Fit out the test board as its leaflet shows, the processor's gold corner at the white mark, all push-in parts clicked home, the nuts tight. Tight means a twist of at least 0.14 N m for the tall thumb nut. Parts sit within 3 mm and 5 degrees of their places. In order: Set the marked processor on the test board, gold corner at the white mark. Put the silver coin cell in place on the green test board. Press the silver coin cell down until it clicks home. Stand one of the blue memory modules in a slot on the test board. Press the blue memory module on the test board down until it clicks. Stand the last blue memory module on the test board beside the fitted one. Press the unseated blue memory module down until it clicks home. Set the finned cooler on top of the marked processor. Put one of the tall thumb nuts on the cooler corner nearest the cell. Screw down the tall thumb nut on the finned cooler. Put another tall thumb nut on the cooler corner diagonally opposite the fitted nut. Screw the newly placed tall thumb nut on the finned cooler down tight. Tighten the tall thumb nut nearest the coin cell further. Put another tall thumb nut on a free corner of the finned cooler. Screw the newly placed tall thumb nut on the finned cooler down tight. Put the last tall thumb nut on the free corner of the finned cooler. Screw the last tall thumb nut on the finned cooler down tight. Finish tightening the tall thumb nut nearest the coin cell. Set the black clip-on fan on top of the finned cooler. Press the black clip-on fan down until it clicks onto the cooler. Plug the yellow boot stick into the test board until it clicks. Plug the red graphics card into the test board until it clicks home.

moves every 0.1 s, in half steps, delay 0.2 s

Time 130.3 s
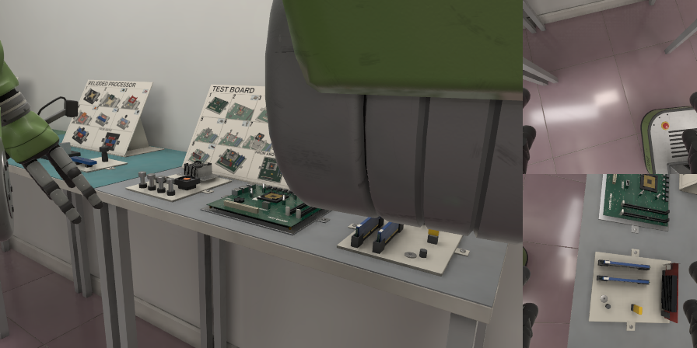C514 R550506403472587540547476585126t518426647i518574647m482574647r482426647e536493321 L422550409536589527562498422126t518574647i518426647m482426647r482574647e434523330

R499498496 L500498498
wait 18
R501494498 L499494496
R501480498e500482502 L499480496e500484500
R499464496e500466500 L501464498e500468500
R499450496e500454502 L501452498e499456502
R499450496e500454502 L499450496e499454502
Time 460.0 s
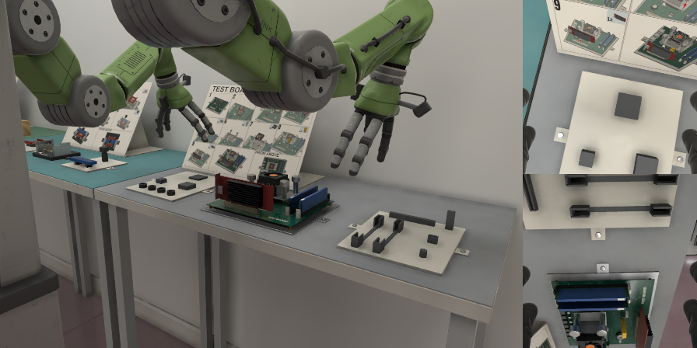C514 R547539441480597512444499417125t519429647i518571647m482570647r482429647e507499380 L446541533518590539591500458126t519574646i518426646m482426646r482574646e413513440

R469502508t500506500i500489500m500490500r500511500
R463502509t500505500i500489500m500489500r500511500
R456502511503502500500t500505500i500488500m500489500r500512500
R453502514t500506500i500489500m500489500r500511500
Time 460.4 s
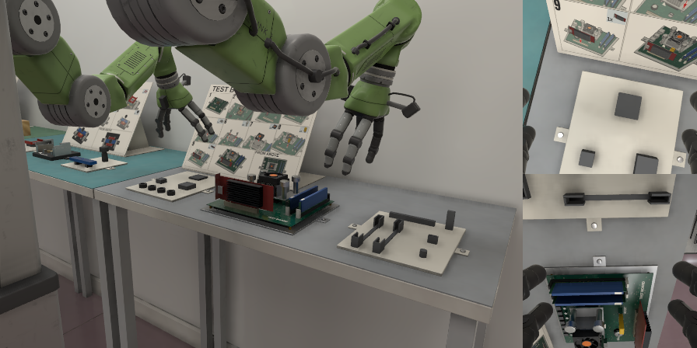C514 R542539442480597512444499417101t518441646i518558647m482558647r482442647e505500380 L446541533518590539591500458126t519574646i518426646m482426646r482574646e413513440

R449504514t500507500i500489500m500489500r500511500
R444502515t500508500i500488500m500489500r500512500
R443504516t500509500i500488500m500488500r500512500
R443506516t500509500i500488500m500488500r500512500
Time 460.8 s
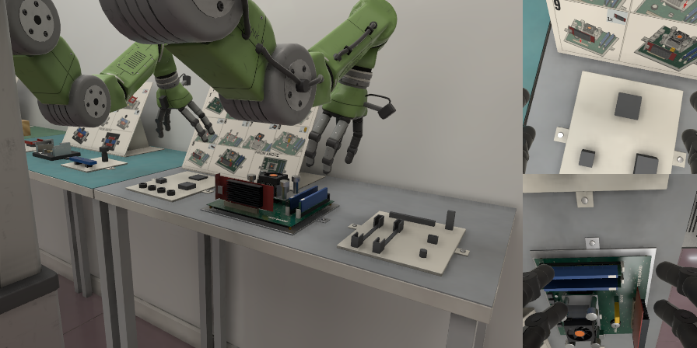C514 R531540446480597513443500418078t518449647i518543647m482544647r482457647e499503378 L446541533518590539591500458126t519574646i518426646m482426646r482574646e413513440

R444504515t500509500i500488500m500488500r500512500
R444504515503502500500t500510500i500493500m500489500r500510500
R444504515t500512500i500494500m500494500r500506500
R444504515501500502500t500512500i500496500m500495500r500504500
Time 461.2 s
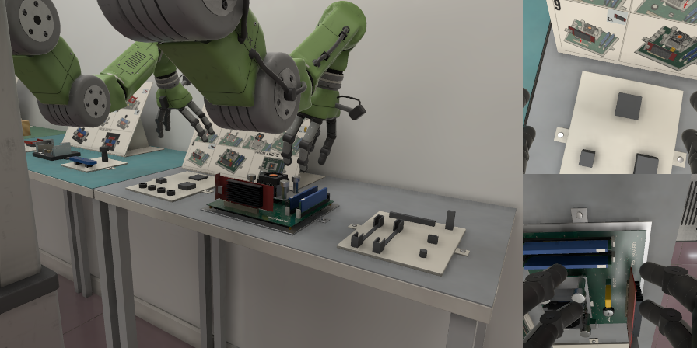C514 R519541450481597513443500418053t518460647i518529647m482530647r482471647e495506377 L446541533518590539591500458126t519574646i518426646m482426646r482574646e413513440

R444504515t500502499i500497499m500497499r500503499
R444506515t500511497i500480494m500481494r500519494
R446506517t500503500i500499500m500499500r500501500
R444506515t500503501m500503501r500497501
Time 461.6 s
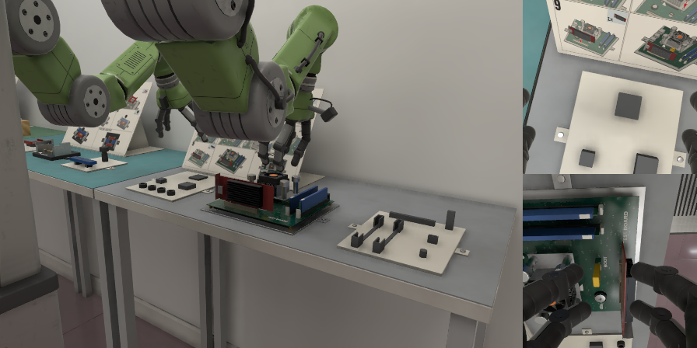C514 R507543453480597514442500418038t518470646i518524646m482524646r482476646e492508377 L446541533518590539591500458126t519574646i518426646m482426646r482574646e413513440

R446504514t500500502
R450506513
R458512510t500501500
R467516509
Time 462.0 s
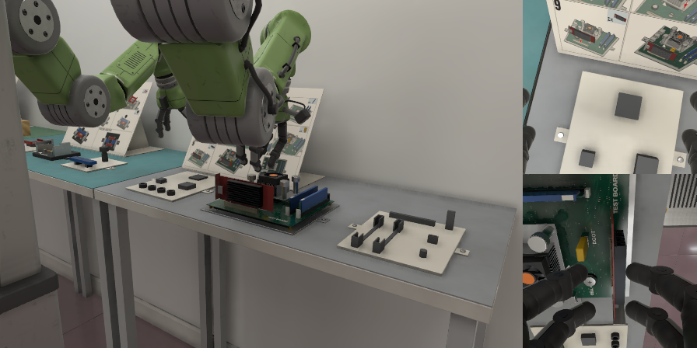C514 R495544457480597514442500418032t518475647i518523647m482523646r482477646e490510378 L446541533518590539591500458126t519574646i518426646m482426646r482574646e413513440

R481522504
R490522500
R496518498
R499512498
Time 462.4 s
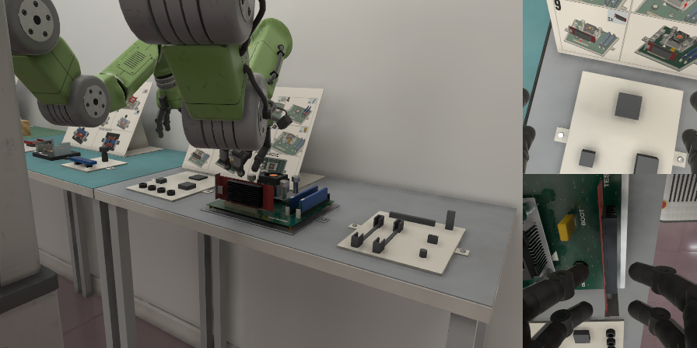C514 R489548459480597514442500418032t518476647i518524647m482524647r482477646e488512378 L446541533518590539591500458126t519574646i518426646m482426646r482574646e413513440

R500506497
hold
R500500497
hold
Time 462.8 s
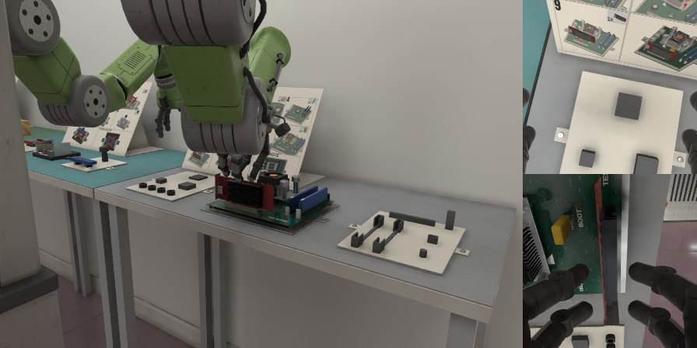C514 R489551459480597514442500418032t518476647i518524647m482524647r482477646e488512378 L446541533518590539591500458126t519574646i518426646m482426646r482574646e413513440

R500502497
R500512497
R502524499500498500500
R502530499
R500530497
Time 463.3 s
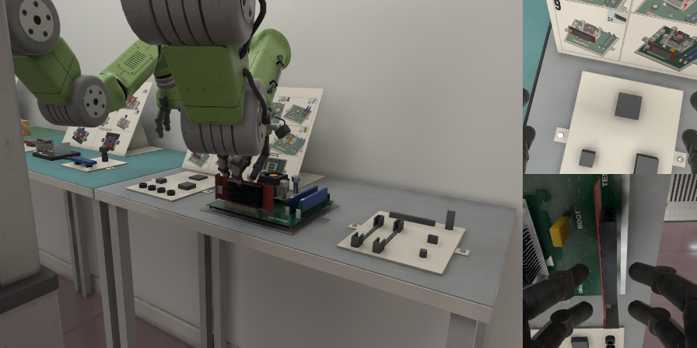C514 R489553459480597514442500418032t518476647i518524647m482524647r482477646e488513377 L446541533518590539591500458126t519574646i518426646m482426646r482574646e413513440

R500516497
hold
hold
Rt500503500i500497500m500497500r500503500
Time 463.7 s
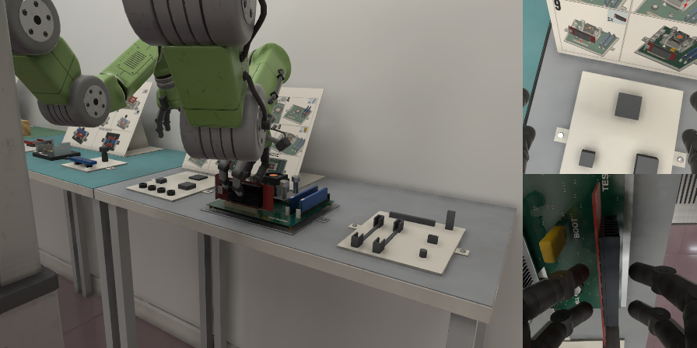C514 R489558459480597514443500418032t518476647i518524647m482524647r482477646e488514376 L446541533518590539591500458126t519574646i518426646m482426646r482574646e413513440

Rt500505500i500495500m500495500r500505500
Rt500505500i500495500
Rt500505500i500495500m500495500r500505500
Rt500505500i500495500m500495500r500505500
Rt500505500i500495500m500495500r500505500
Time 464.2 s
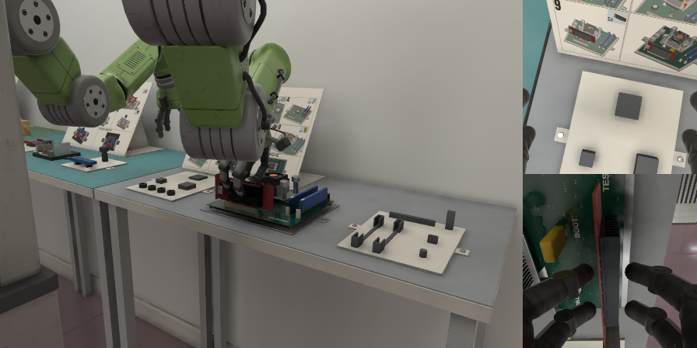C514 R489558459480597514443500418023t518481647i518519647m482519647r482481646e488514376 L446541533518590539591500458126t519574646i518426646m482426646r482574646e413513440

Rt500505500i500495500m500495500r500505500
Rt500505500i500495500m500495500r500505500
Rt500501500i500499500m500498500r500501500
Rt500516492i500476488m500476488r500523488
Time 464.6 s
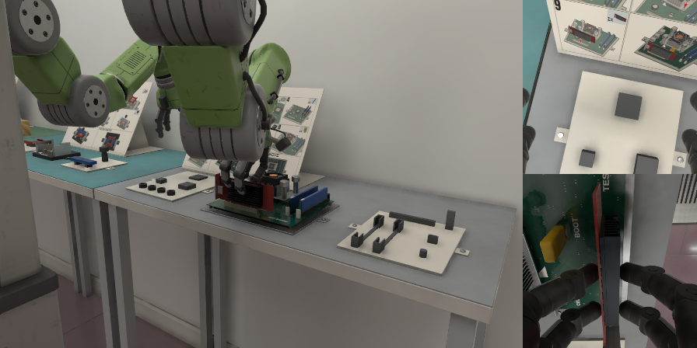C514 R489558459480597514443500418012t518486647i518514647m482514647r482486647e488514376 L446541533518590539591500458126t519574646i518426646m482426646r482574646e413513440

Rt500532480i500457469m500457469r500543470
Rt500541468i500447451m500448451r500552451
Rt500540469i500448452m500449452r500551453
Rt500539470m500449453
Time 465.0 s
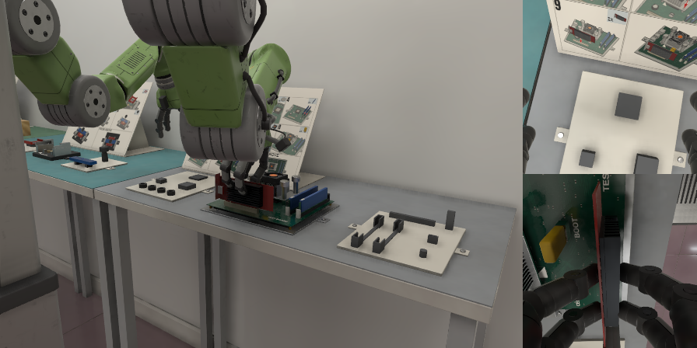C514 R489558459480597514443500418008t518488646i518512646m482512646r482488646e488514376 L446541533518590539591500458126t519574646i518426646m482426646r482574646e413513440

Rr500550455
Rt500538471
hold
R500498497
R500502497
R499508496
R501512494
R501518494
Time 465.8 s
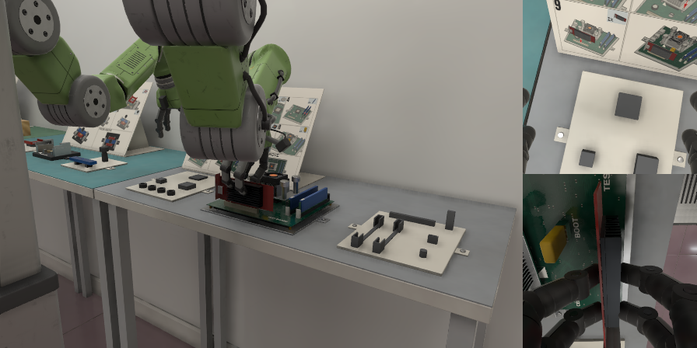C514 R489558459480597514443500418007t519489645i518512645m482512645r482489645e488514376 L446541533518590539591500458126t519574646i518426646m482426646r482574646e413513440

R500524493
R500528493
R500532490
R500538490i500449454m500449454r500550455
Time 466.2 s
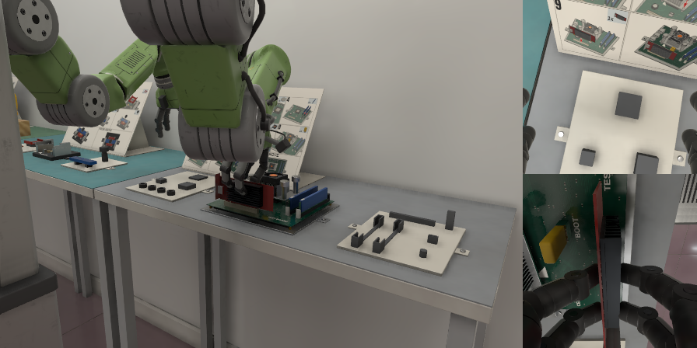C514 R489558459480597515443501418007t519489645i518512645m482512645r482489645e488514376 L446541533518590539591500458126t519574646i518426646m482426646r482574646e413513441

hold
R500536490
R500526493
R501514494
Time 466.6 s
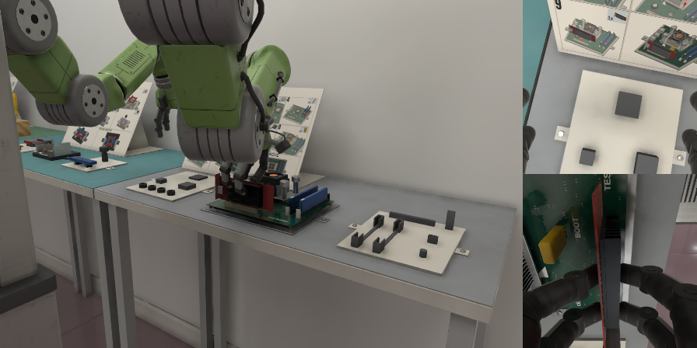C514 R489559459480597516443502418007t518489645i518512645m482512645r482489645e488514376 L446541533518590539591500458126t519574646i518426646m482426646r482574646e413513441

R500502497
R500494497
R500492497
hold
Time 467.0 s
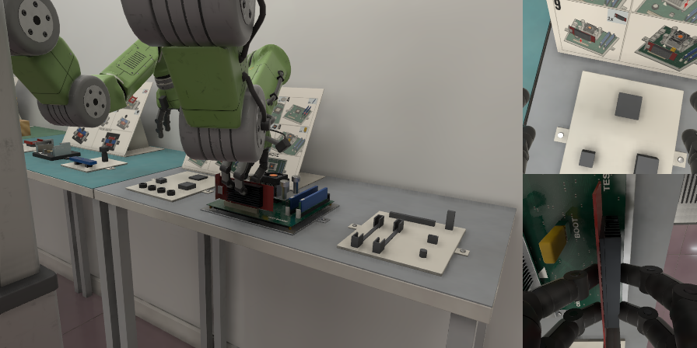C514 R489558459480597514443500418007t519489645i518512645m482512645r482489645e488514376 L446542533518590539591500458126t519574646i518426646m482426646r482574646e413513441

hold
hold
R500496497
R500498497t500531480i500457469m500457469r500542469
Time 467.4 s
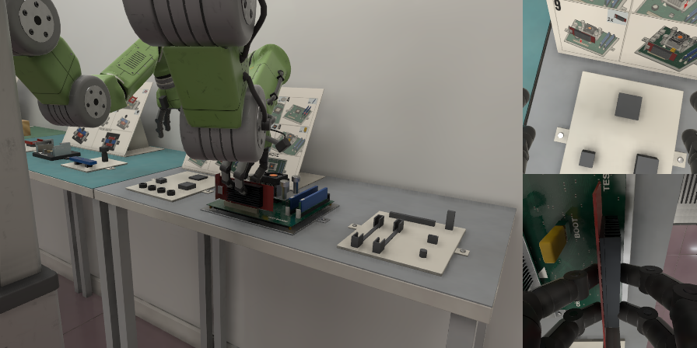C514 R489558459480597514443500418007t519489645i518512645m482512645r482489645e488514376 L446541533518590539591500458126t519574646i518426646m482426646r482574646e413513440

Rt500511495i500483493m500483493r500517493
Rt500499500i500500501m500500501r500500501
Rt500499500i500501500m500501500r500499500
Rt500499499i500501499m500501499r500499499
Rt500499499i500501499m500501499r500499499
Rt500495500i500505500m500505500r500494500
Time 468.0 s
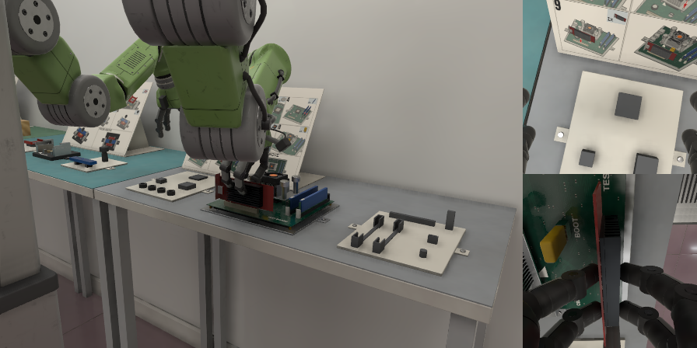C514 R489558459480597514443500418013t519486645i518515646m482515646r482486646e488514376 L446541533518590539591500458126t519574646i518426646m482426646r482574646e413513440

Rt500490501i500509500m500509500r500490500
Rt500492502r500491501
Rt500495501i500505501m500505501r500495501
R500496497
